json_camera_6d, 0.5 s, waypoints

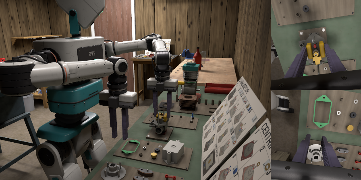R -57 167 811, 3 96 28, 93 8 -35, 31. L 123 112 1003, 3 96 28, 93 7 -35, 48. Base. Camera 480, -3 -96 -28
{"right": {"position": [-0.057, 0.167, 0.811], "rotation": [0.362, -0.270, 0.892, 0.932, 0.078, -0.355], "gripper": 0.031}, "left": {"position": [0.123, 0.112, 1.003], "rotation": [0.359, -0.269, 0.894, 0.933, 0.071, -0.354], "gripper": 0.048}, "base": [0.000, 0.000, 0.000]}

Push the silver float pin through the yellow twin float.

{"right": {"position": [-0.058, 0.168, 0.811], "rotation": [0.374, -0.273, 0.886, 0.927, 0.083, -0.365], "gripper": 0.031}, "left": {"position": [0.122, 0.111, 1.003], "rotation": [0.355, -0.263, 0.897, 0.934, 0.065, -0.351], "gripper": 0.063}, "base": [0.000, 0.000, 0.000]}
